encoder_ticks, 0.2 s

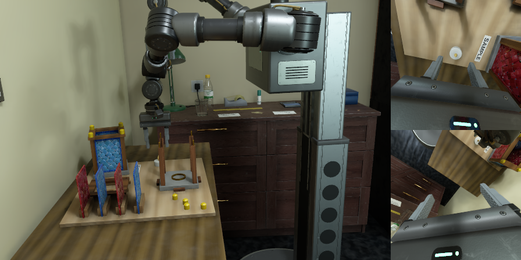R joints 135 27 -116 113 -71 35 -142, 467 -204 396, 0 0 -100, 71 71 0, 110. L joints 96 -8 -123 84 -57 10 93, 498 -10 94, -1 1 -100, 100 1 -1, 60. Torso joints 790. Base. Camera 414 1244 488, -5 -96 -27, -100 6 -5
3581,2356,731,3334,1237,2444,430,110,3144,1961,645,2999,1400,2164,3103,60,790,0,0,2048

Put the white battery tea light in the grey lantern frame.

3581,2355,732,3336,1238,2443,432,110,3122,1957,635,2983,1408,2149,3093,60,790,0,0,2048
